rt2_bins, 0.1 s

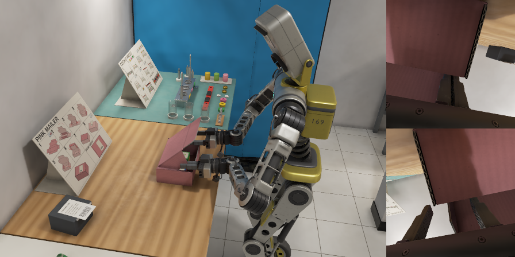R 455 -42 103, 99 6 -13, -6 100 0, 68. L 442 172 101, 99 5 -12, -5 100 1, 2. Base. Camera 155 1467 1099, 16 -84 -52, -98 -21 3

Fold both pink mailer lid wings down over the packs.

0 125 128 128 128 128 128 97 128 128 128 128 128 128 255 128 128 128
